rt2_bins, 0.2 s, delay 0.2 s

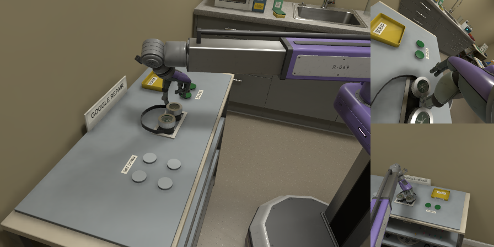R 713 -100 943, 0 0 -100, -67 -74 0, 64, tips 15 8 122, 24 87 123, 6 87 123, -9 32 78, -19 33 71. Base. Camera 686 752 1467, -2 -80 -60, -100 -2 5

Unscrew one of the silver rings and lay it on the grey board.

0 128 128 122 127 127 123 77 128 128 128 128 128 128 128 128 128 128 128 128 128 128 128 128 128 128
